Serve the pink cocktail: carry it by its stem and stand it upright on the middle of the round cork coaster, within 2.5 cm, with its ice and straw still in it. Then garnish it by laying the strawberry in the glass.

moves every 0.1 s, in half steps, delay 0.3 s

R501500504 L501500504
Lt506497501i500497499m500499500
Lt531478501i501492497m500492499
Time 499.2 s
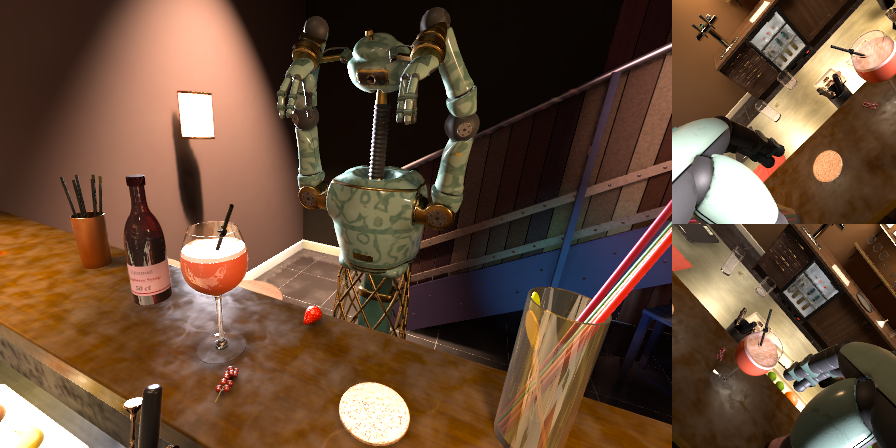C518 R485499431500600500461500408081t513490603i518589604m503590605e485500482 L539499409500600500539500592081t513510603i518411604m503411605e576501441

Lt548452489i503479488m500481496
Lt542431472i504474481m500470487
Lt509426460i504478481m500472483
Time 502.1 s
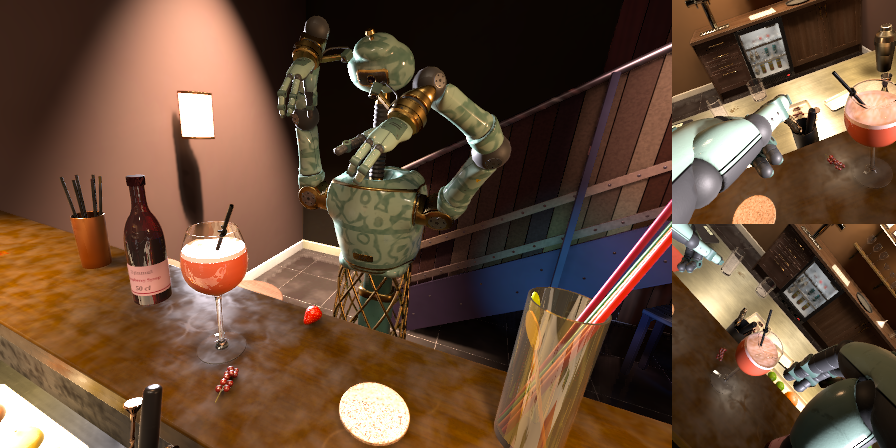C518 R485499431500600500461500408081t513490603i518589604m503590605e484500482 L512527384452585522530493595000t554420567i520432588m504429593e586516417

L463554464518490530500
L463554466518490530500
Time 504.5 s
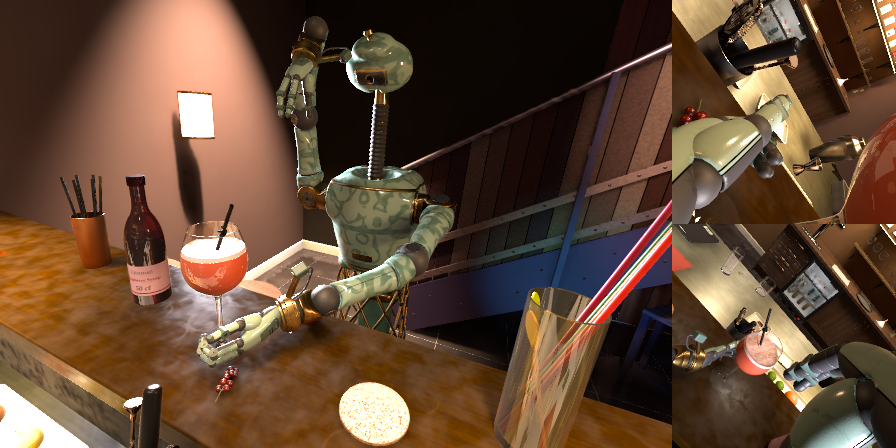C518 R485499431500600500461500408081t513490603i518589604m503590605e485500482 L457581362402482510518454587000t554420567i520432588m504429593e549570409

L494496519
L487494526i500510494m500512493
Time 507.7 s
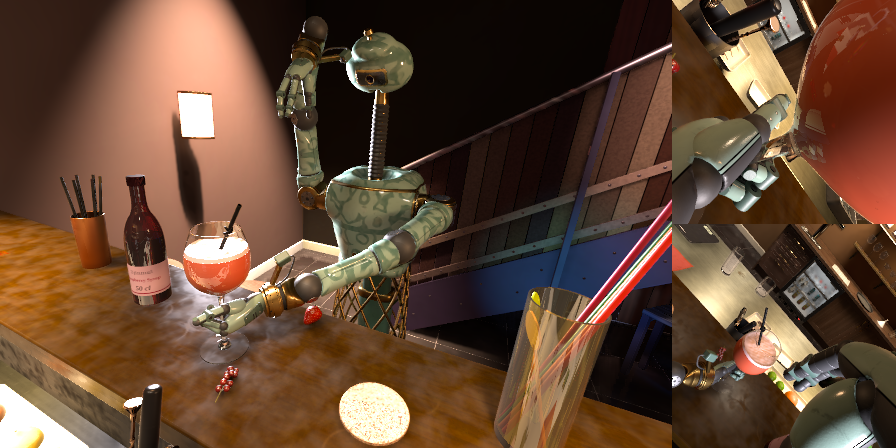C518 R485499431500600500461500408081t513490603i518589604m503590605e485500482 L448579371402482510518454587000t554419567i519460555m504460550e542563412

L526468499i500499495m500498495
L532470496
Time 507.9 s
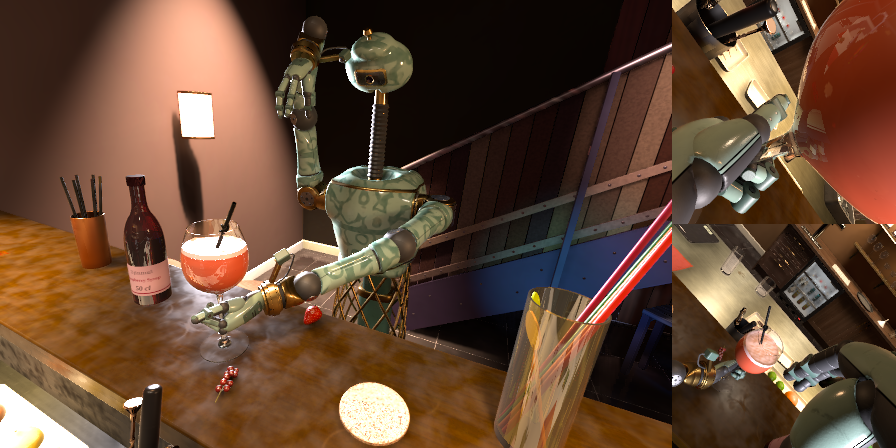C518 R485499431500600500461500408081t513490603i518589604m503590605e485500483 L448578371402482511518454587000t553419567i519461554m504461549e543561411

L537474491498500496500i501499495
L543478488i501499495
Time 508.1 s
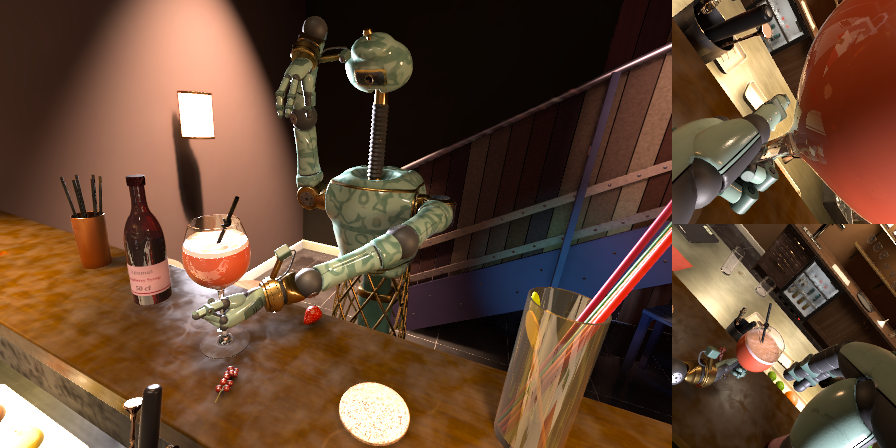C518 R485499431500600500461500408081t513490603i518589604m503590605e485500483 L449575370402482510518454587000t553419567i519461554m504461548e545558409

L548482484500502498500
L556488481i501499495
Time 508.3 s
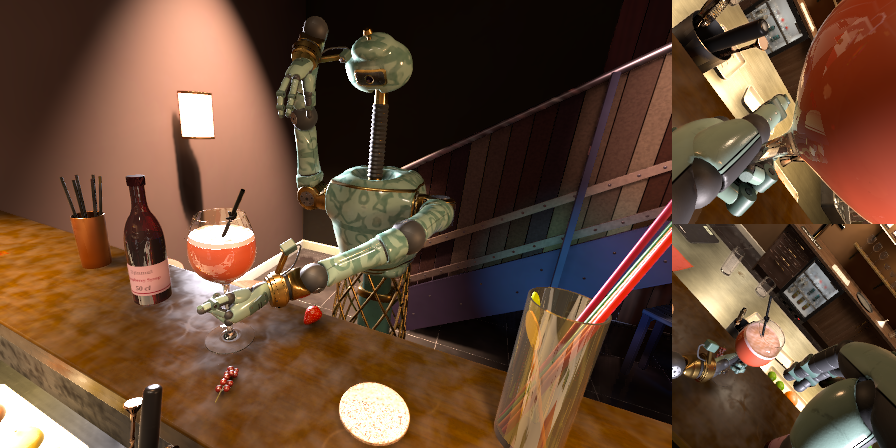C518 R485499431500600500461500408081t513490603i518589604m503590605e485500483 L452572369402482510518454587000t553419567i518461553m504462545e548554407

L564492478
L569494473i501499494
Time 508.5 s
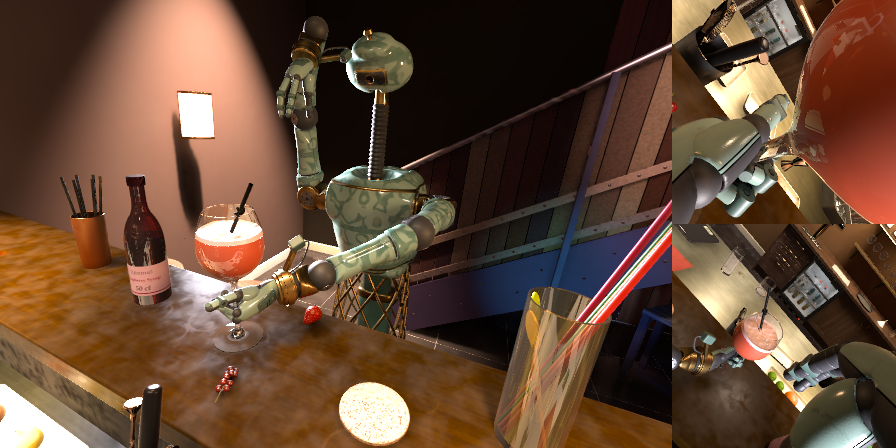C518 R485499431500600500461500408081t513490603i518589604m503590605e485500483 L457570367402483511518455587000t553419566i519462553m504462545e553552405

L573496472
L573496472
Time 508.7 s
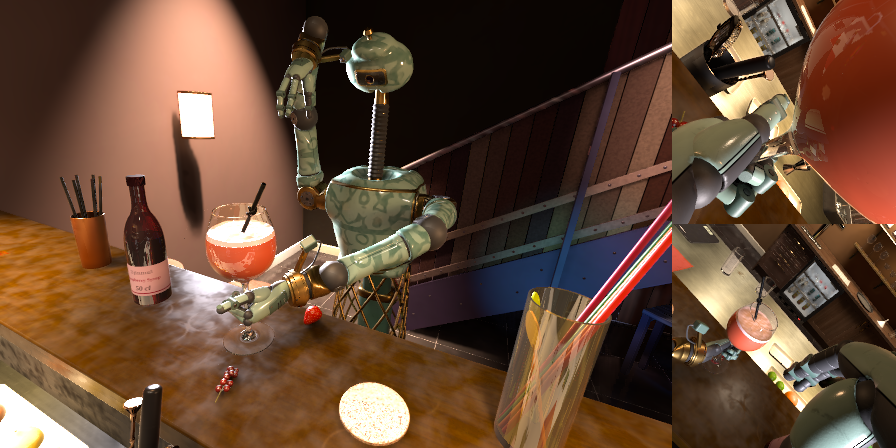C518 R485499431500600500461500408081t513490603i518589604m503590605e485500483 L463570364402482511518454587000t553419566i519462552m504462545e559552402

L571496473
L569496475
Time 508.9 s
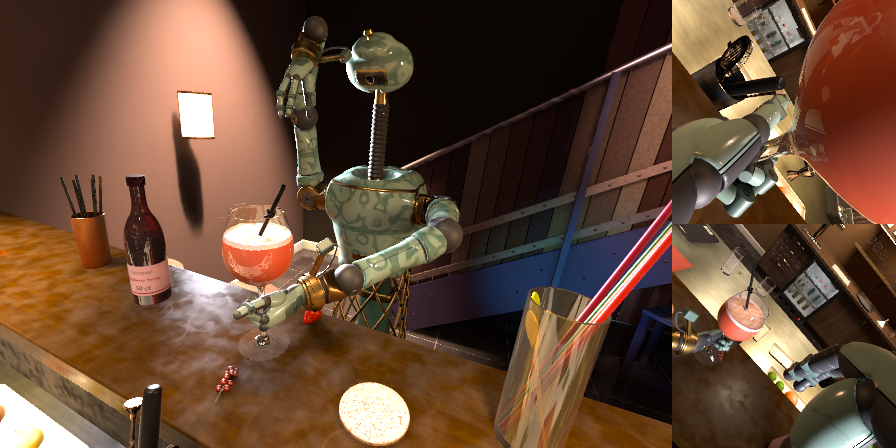C518 R485499431500600500461500408081t513490603i518589604m503590605e485500483 L471569360402482511518454587000t553419566i519462552m504462545e567553401

L567496475
L569496475
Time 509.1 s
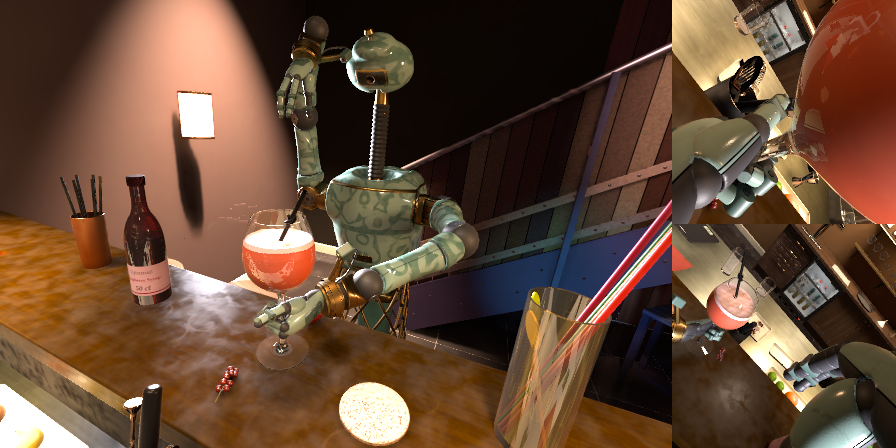C518 R485499431500600500461500408081t513490603i518589604m503590605e485500483 L479569356402482511518454587000t554419566i519463551m504462545e574557400

L567496475
L560494478e519528508
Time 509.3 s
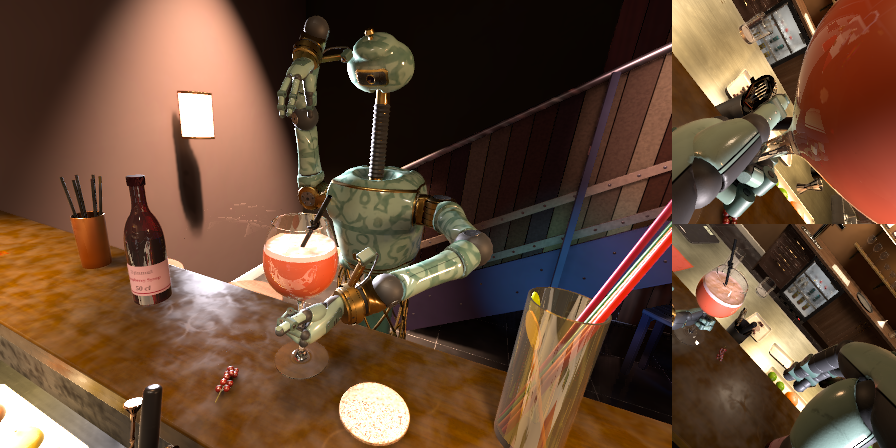C518 R485499431500600500461500408081t513490603i518589604m503590605e485500483 L486569353402482511518454587000t554419566i519463551m504462545e580562400

L550498483
L543504486
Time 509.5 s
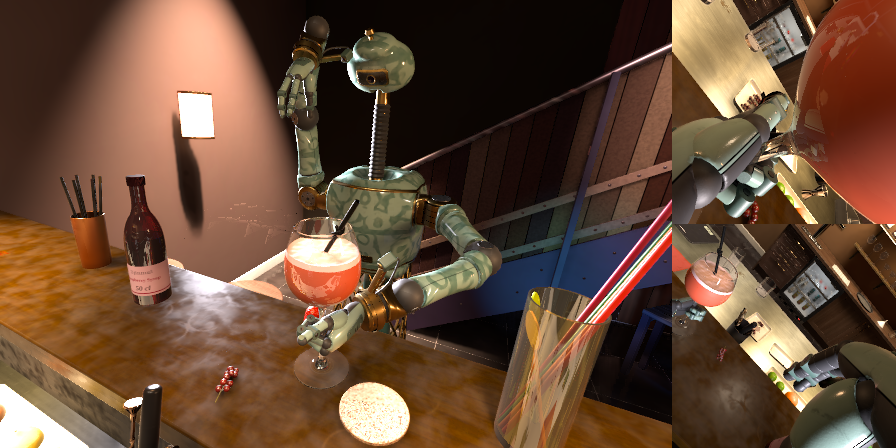C518 R485499431500600500461500408081t513490603i518589604m503590605e485500483 L494570349402483511518454587000t554419566i519463551m504462545e584568401

L535510489
L529514490
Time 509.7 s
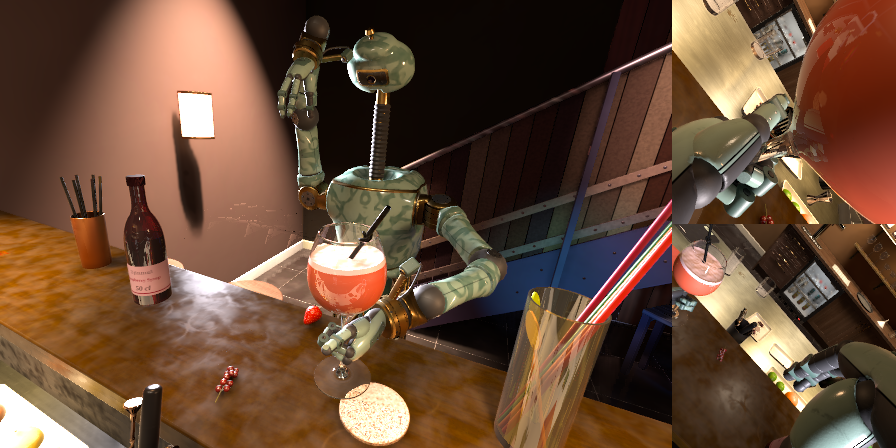C518 R486499431500600500461500408081t513490603i518589604m503590605e485500483 L501570346402483511518454587000t554419566i519463551m504462545e587570402

L521514493
L516514498
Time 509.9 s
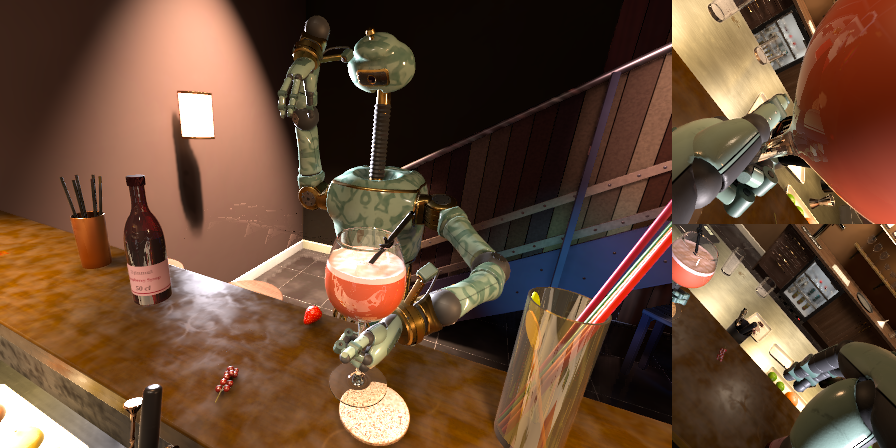C518 R486499431500600500461500408081t513490603i518589604m503590605e484500483 L505571344402482511518454587000t554419566i519463551m504462545e588572403

L508512503
L503510506
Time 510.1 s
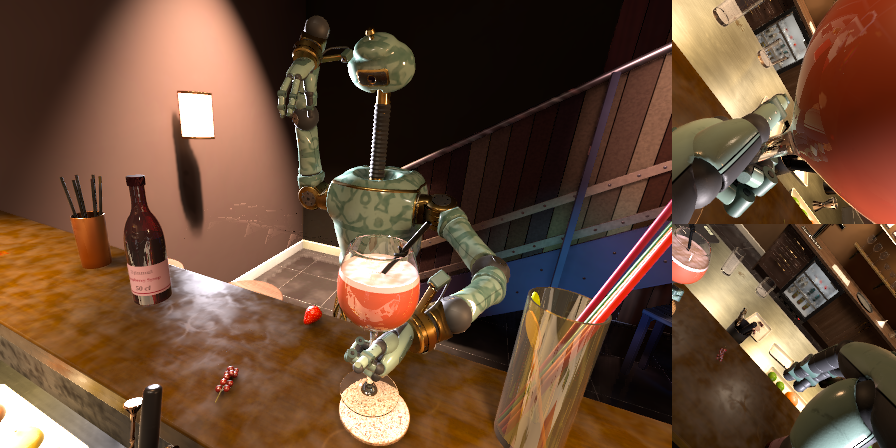C518 R485499431500600500461500408081t513490603i518589604m503590605e484500483 L509574342402482511518454587000t554419566i519463551m504462545e588574404

L499508506499500496500
L499504506
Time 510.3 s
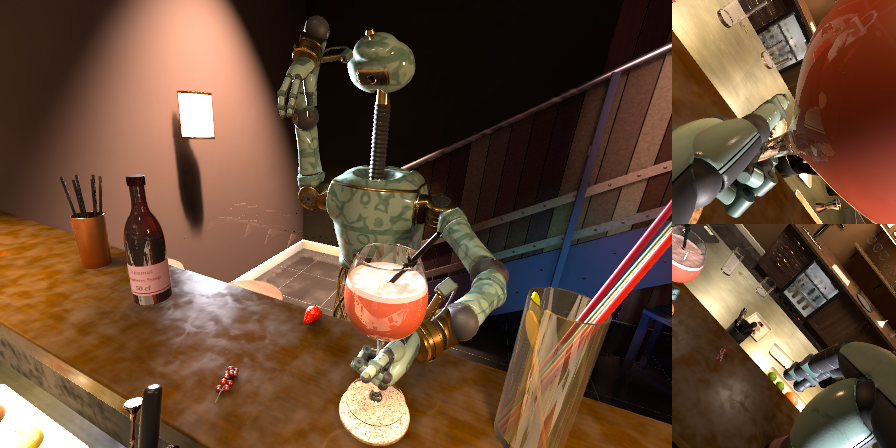C518 R485499431500600500461500408081t513490603i518589604m503590605e484500483 L510575341402482511518454587000t554419566i519463551m504462545e588575404

L499500506
L499498506
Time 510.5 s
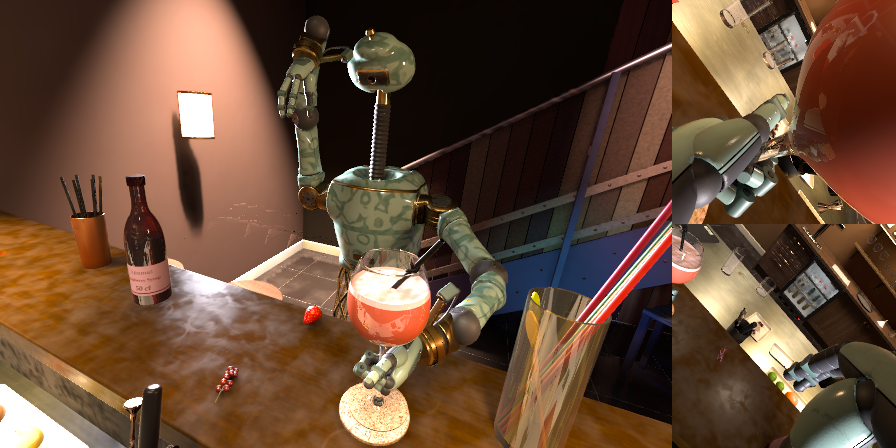C518 R486499431500600500461500408081t513490603i518589604m503590605e484500483 L510577341402482511518454587000t554419566i519463551m504462545e588576404

hold
hold
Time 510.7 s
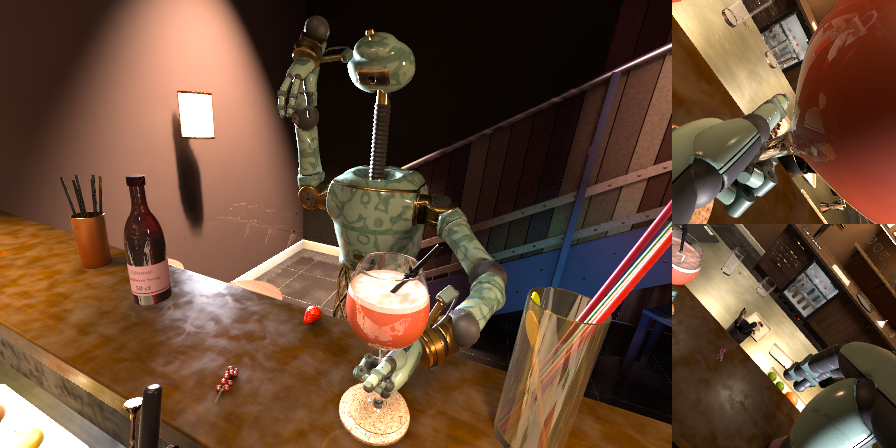C518 R485499431500600500461500408081t513490603i518589604m503590605e484500483 L510578341402483511518454587000t554419566i519463551m504462545e588576404

hold
hold
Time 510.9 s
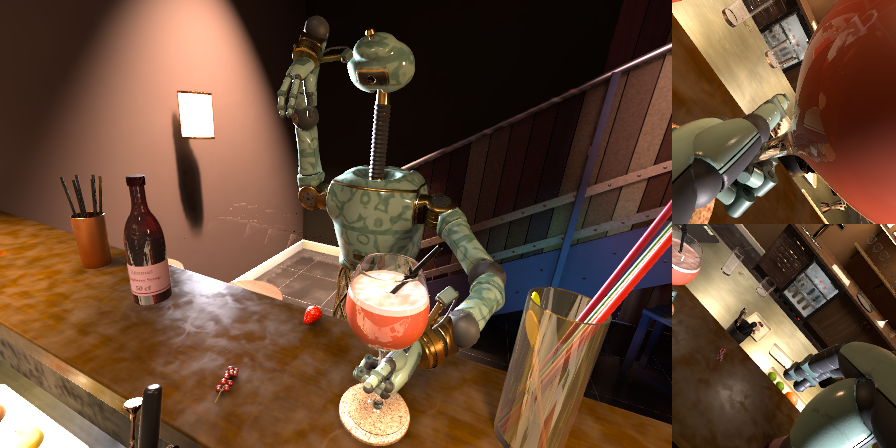C518 R485499431500600500461500408081t513490603i518589604m503590605e484500483 L510578341402483511518454587000t554419566i519463551m504462545e588576404

L499496508
L498494512
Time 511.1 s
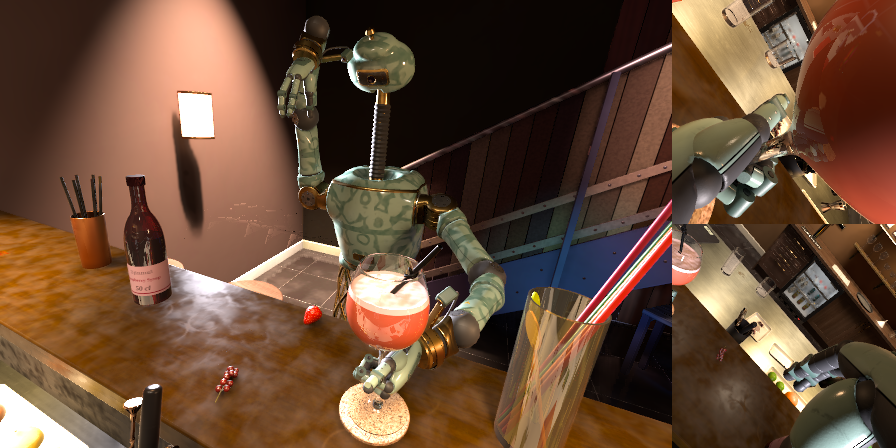C518 R486499431500600500461500408081t513490603i518589604m503590605e484500483 L510578341402483511518454587000t554419566i519463551m504462545e588576404

hold
hold
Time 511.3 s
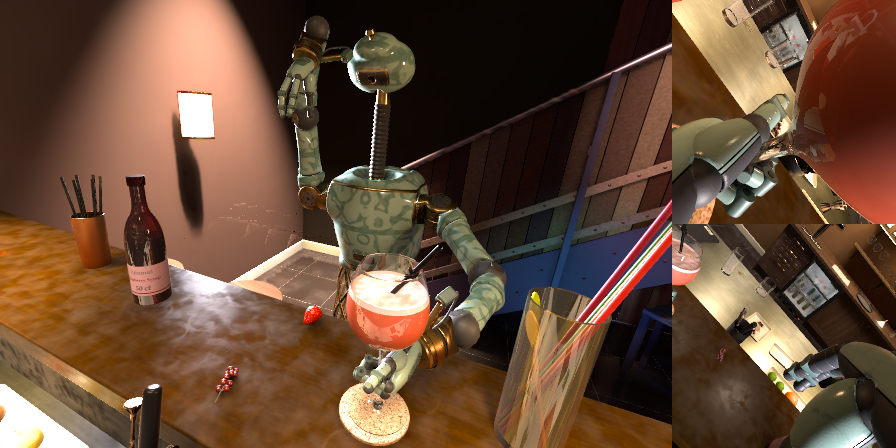C518 R486499431500600500461500408081t513490603i518589604m503590605e484500483 L510578341402483511518454587000t554419566i519463551m504462545e588576404

hold
L499496506498500498500
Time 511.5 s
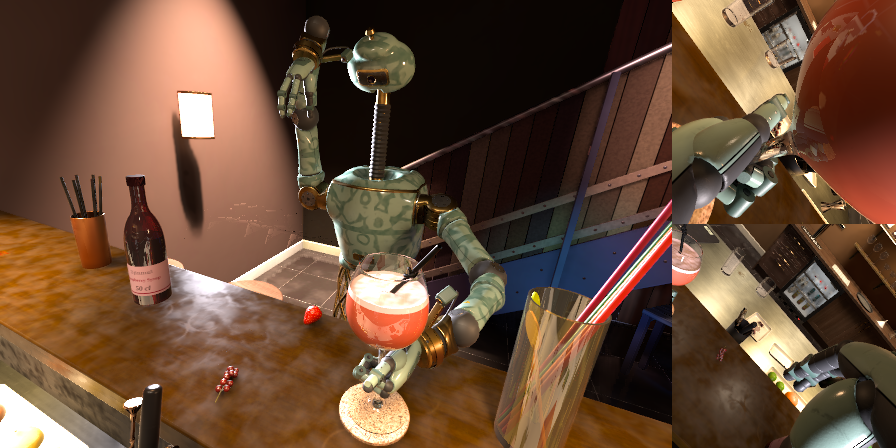C518 R485499431500600500461500408081t513490603i518589604m503590605e484500483 L510578342402483511518454587000t554419566i519463551m504462545e589576404

L499496506498500500500
L499496504498500500500
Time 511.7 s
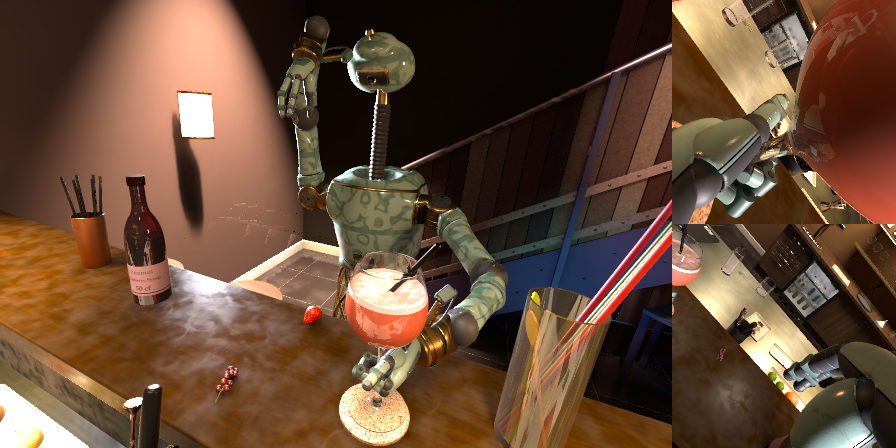C518 R486499431500600500461500408081t513490603i518589604m503590605e484500483 L510578342402483511518454587000t554419566i519463551m504462545e589576404

L497498504496500501500
hold
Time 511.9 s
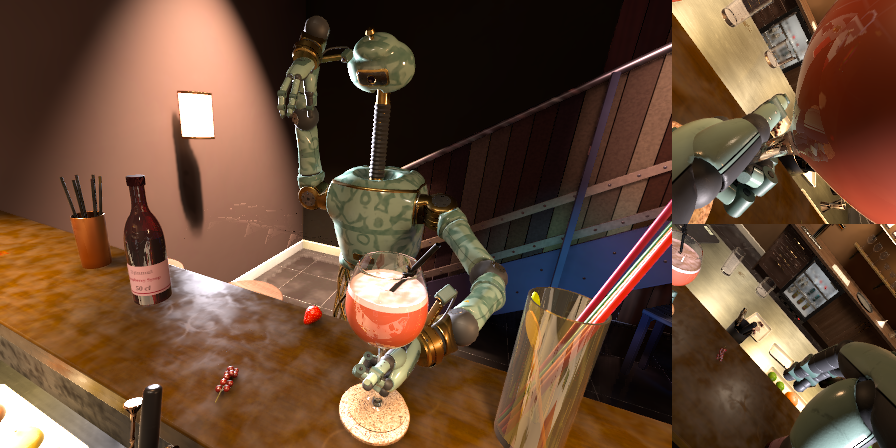C518 R486499431500600500461500408081t513490603i518589604m503590605e484500483 L510578342402483511518455587000t554419566i519463551m504462545e588576405

L499498506
hold
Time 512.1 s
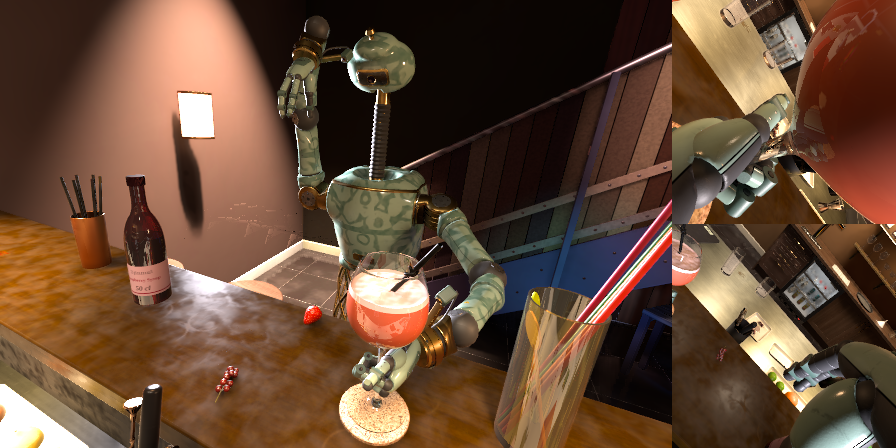C518 R486499431500600500461500408081t513490603i518589604m503590605e484500483 L510578342402482511519455587000t554419566i519463551m504462545e587577405

hold
L499500506500500500500i501498495m500497496
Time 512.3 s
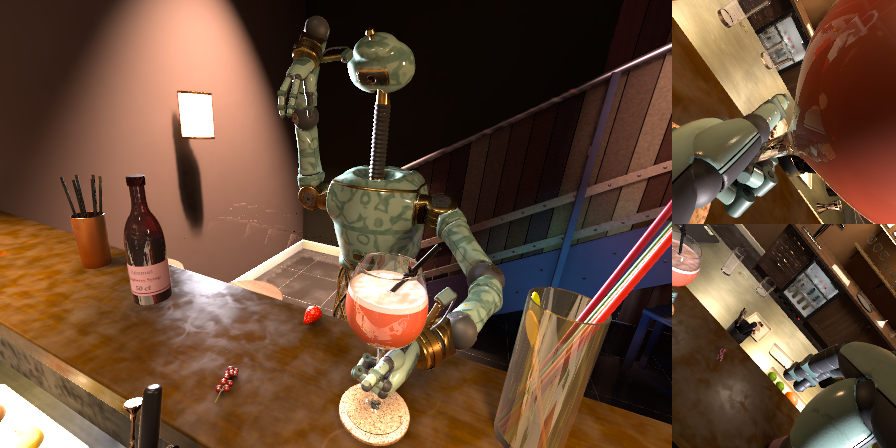C518 R485499431500600500461500408081t513490603i518589604m503590605e484500483 L510578342402481512519456588000t554419566i519463551m504462545e587577405

L501502506i500499504m500502506
Li500491524m500498527
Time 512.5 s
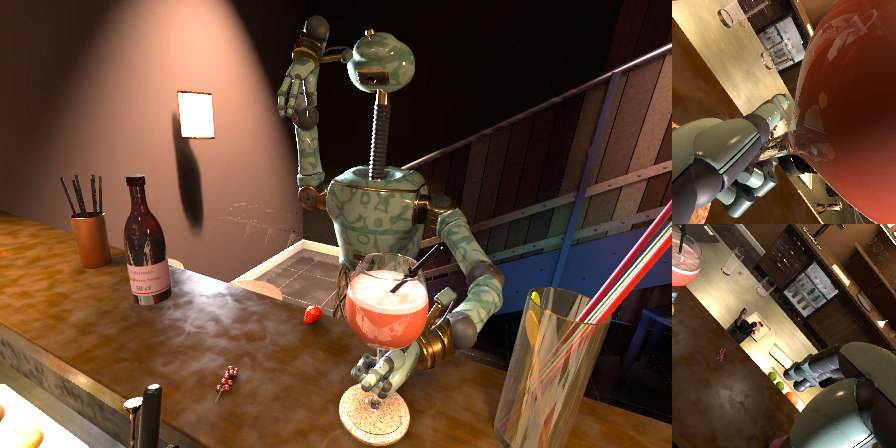C518 R485499431500600500461500408081t513490603i518589604m503590605e484500483 L510578342402481512519456588000t554419566i519463551m504462545e587577405

L501502504500500500500i501471535m500476546
L500500502m500466540
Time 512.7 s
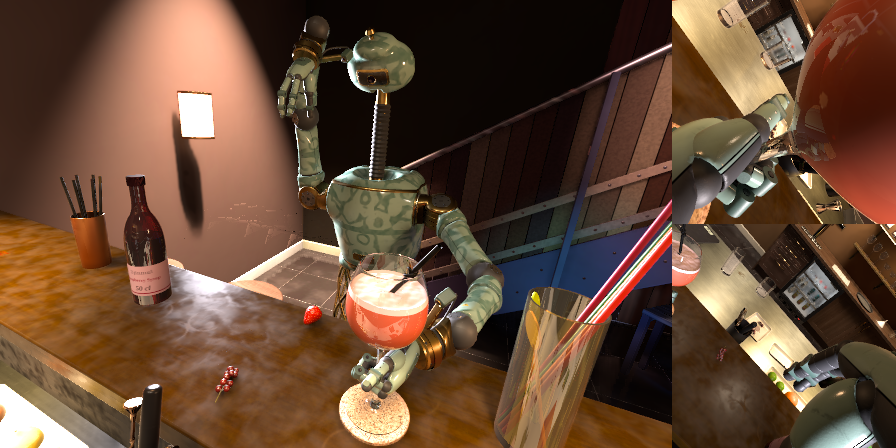C518 R486499431500600500461500408081t513490603i518589604m503590605e484500483 L510578342403480512519456588000t554419566i519464551m504462544e587578405

L500500502i501479513m500469522
Li500489503
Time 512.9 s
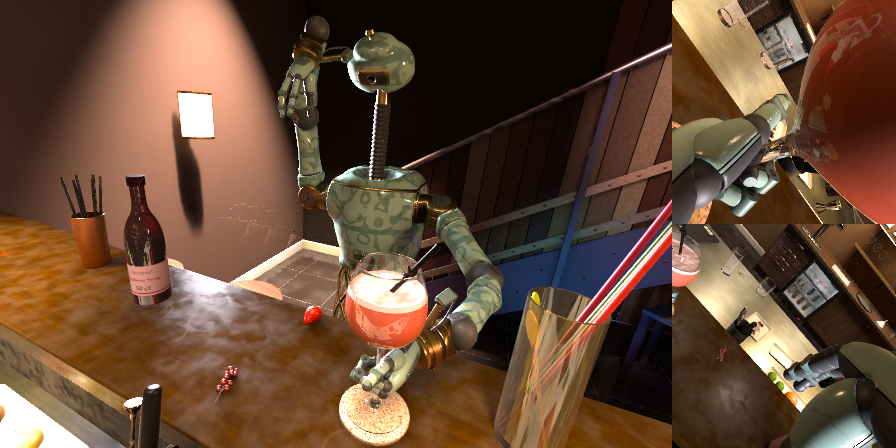C518 R486499431500600500461500408081t513490603i518589604m503590605e484500483 L510578342403481512519456588000t554419567i518461566m504465561e587578405

Li500495501m500494501
hold
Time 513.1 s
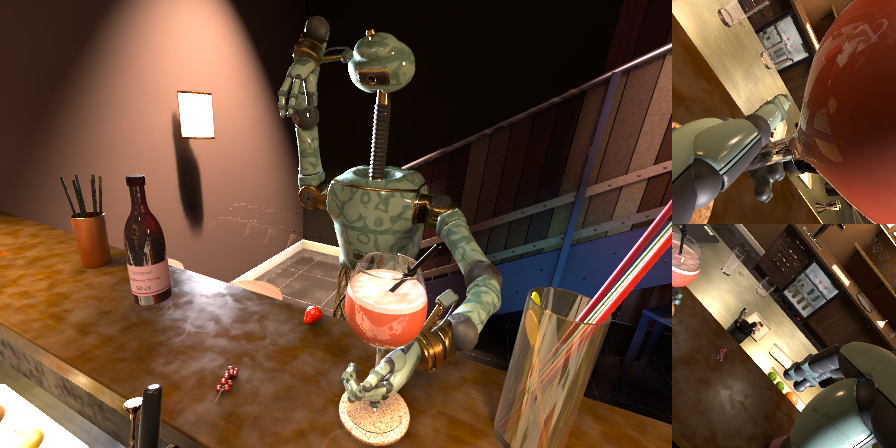C518 R486499431500600500461500408081t513490603i518589604m503590605e484500482 L510578341403480512519456588000t554419567i520439586m504440590e586578405

hold
L516498496
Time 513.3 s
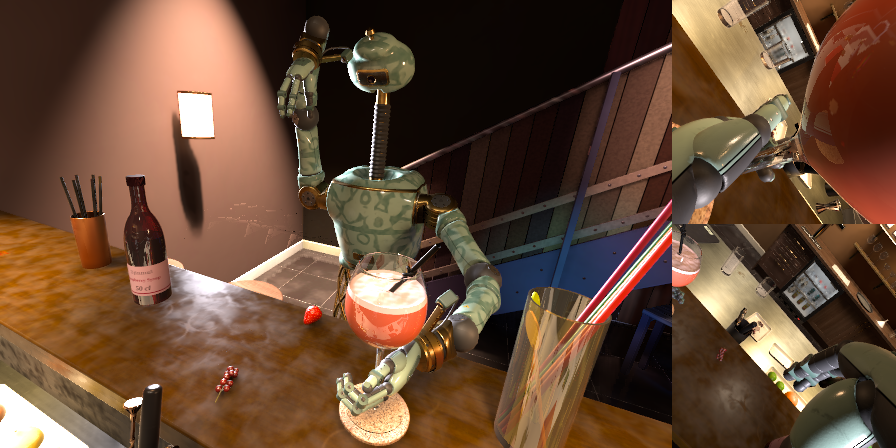C518 R485499431500600500461500408081t513490603i518589604m503590605e484500482 L510578341403480512519456588000t554419567i520434588m504431593e586578405

L531496488499500496500
L549494490500498486500
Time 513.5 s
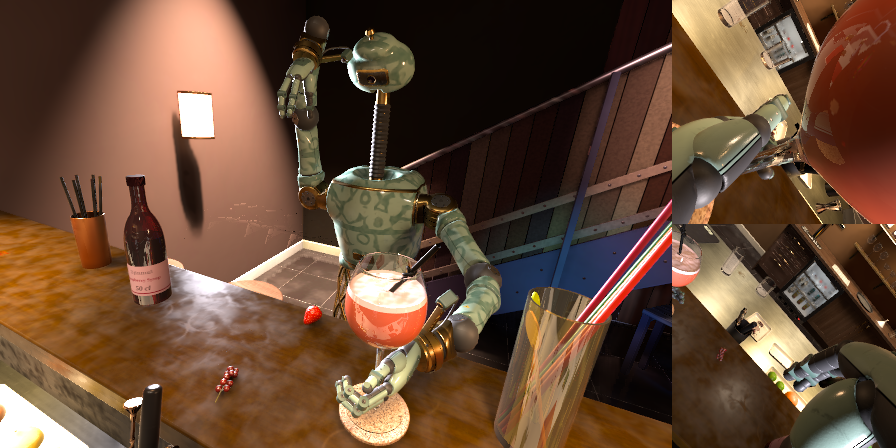C518 R486499431500600500461500408081t513490603i518589604m503590605e485500482 L510578341403480512519456588000t554419567i520433588m504430593e586578405

L560492496503496475500
L557490507504496469500
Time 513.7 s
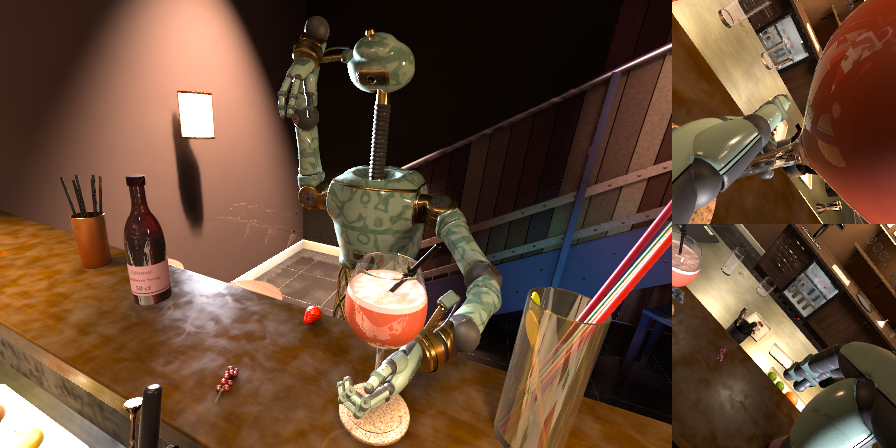C518 R486499431500600500461500408081t513490603i518589604m503590605e485500482 L513578340403481512519456588000t554419567i520432588m504430593e587577405

L546490516504496465500
L537490523503496463500
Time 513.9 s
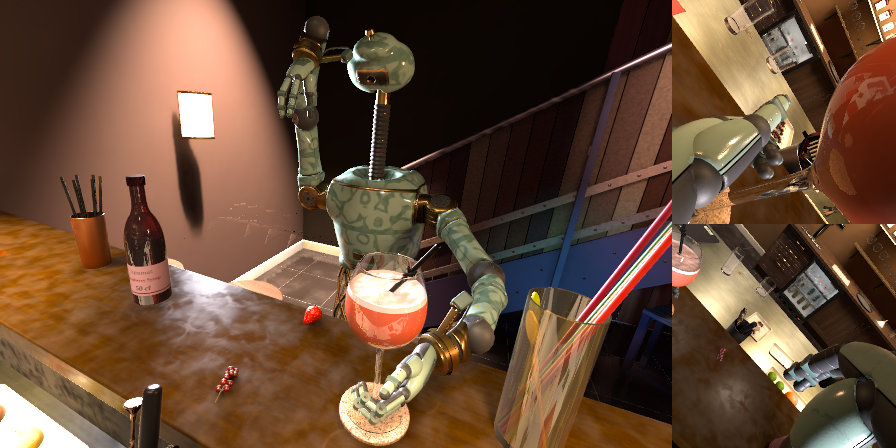C518 R485499431500600500461500408081t513490603i518589604m503590605e485500482 L519578338401488511515454588000t554419567i520432588m504430593e592573405

L530490530503496461500
L523490535505496461500
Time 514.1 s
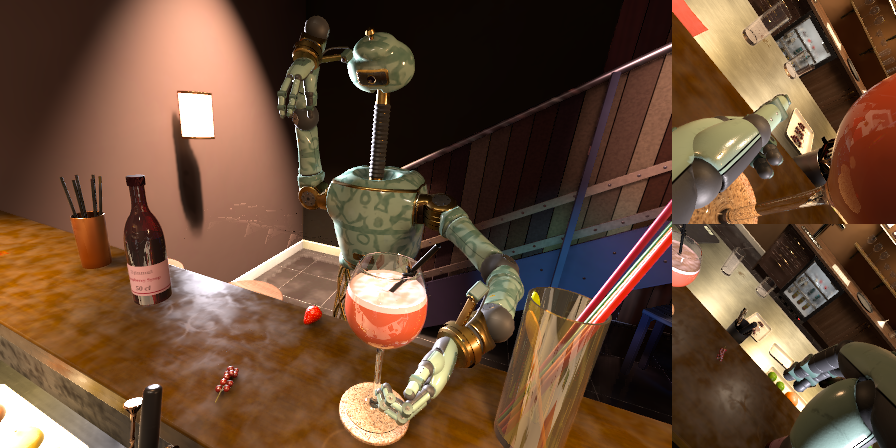C518 R486499431500600500461500408081t513490603i518589604m503590605e485500482 L525578339400500509508451587000t554419567i520432588m504430593e598568405

L519490538505498463500
L513492541505498463500
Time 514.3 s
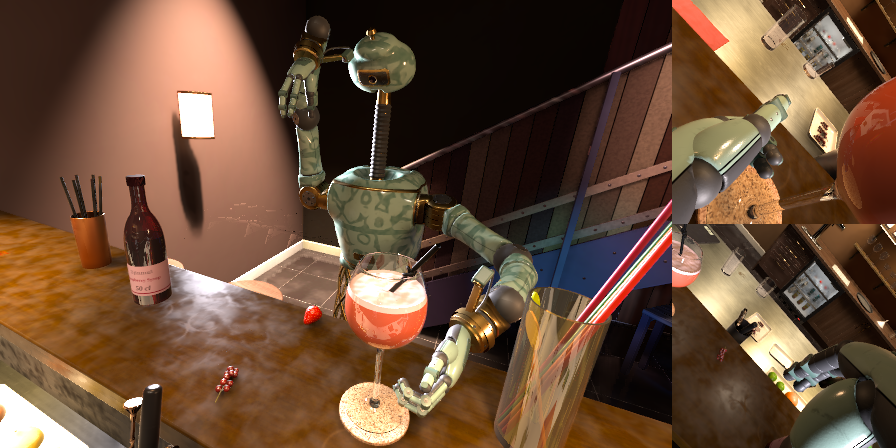C518 R486499431500600500461500408081t513490603i518589604m503590605e484500482 L529577341401514507499450586000t554419567i520432588m504430593e603562406

L506492546503498463500
L498492549503498461500
